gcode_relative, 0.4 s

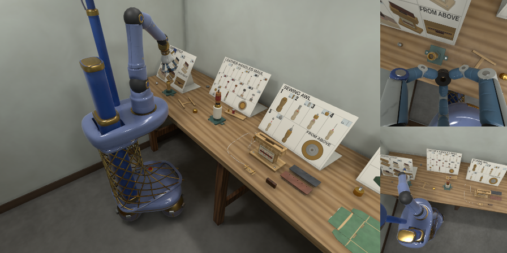R 387 217 1013, 24 17 -96, -22 -95 -22, 24, tips 0 -21 131, 17 10 131, -17 10 132. Base. Camera -375 -1141 1659, 45 66 -60, 82 -58 -3

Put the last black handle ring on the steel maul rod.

G91 G1 X8.5 Y-94.1 Z15.9 A-0.6 B0.2 C-9.4 S9.4
